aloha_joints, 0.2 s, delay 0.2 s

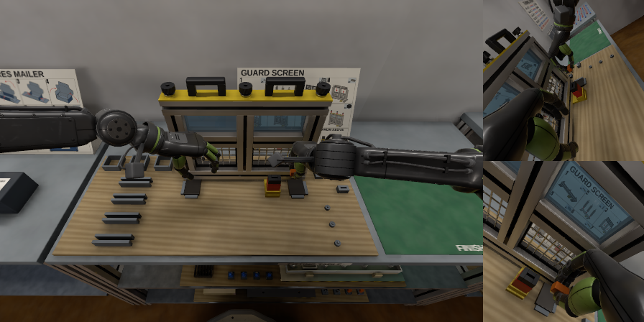R joints 82 47 -98 121 35 -72 85, 486 -151 144, 9 1 -100, 100 0 9, 9, tips 15 35 124, 24 59 125, 7 60 125, -10 43 56, -22 42 51. L joints 106 50 -123 110 119 -23 -34, 455 102 183, 6 -16 -98, -33 93 -18, 45, tips 15 -17 125, 24 -77 125, 6 -77 125, -10 -41 66, -22 -39 60. Torso joints 459. Base. Head 0 49. Camera 101 0 626, 66 0 -75, 0 -100 0
[1.852, 0.869, -2.141, 1.914, 2.085, -0.409, -0.595, 0.47, 0.015, -0.017, 0.125, 0.024, -0.077, 0.125, 0.006, -0.077, 0.125, -0.010, -0.041, 0.066, -0.022, -0.039, 0.060, 1.427, 0.829, -1.716, 2.103, 0.612, -1.263, 1.484, 0.10, 0.015, 0.035, 0.124, 0.024, 0.059, 0.125, 0.007, 0.060, 0.125, -0.010, 0.043, 0.056, -0.022, 0.042, 0.051, 0.459, 0.000, 0.000, 0.000, 0.000, 0.849]

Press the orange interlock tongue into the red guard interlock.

[1.852, 0.868, -2.141, 1.915, 2.084, -0.407, -0.595, 0.47, 0.015, -0.017, 0.125, 0.023, -0.077, 0.125, 0.006, -0.077, 0.125, -0.010, -0.041, 0.065, -0.021, -0.039, 0.059, 1.414, 0.648, -1.696, 1.993, 0.621, -1.323, 1.525, 0.00, 0.016, 0.048, 0.120, 0.023, 0.052, 0.123, 0.006, 0.053, 0.122, -0.010, 0.042, 0.056, -0.021, 0.041, 0.052, 0.460, 0.000, 0.000, 0.000, -0.001, 0.848]
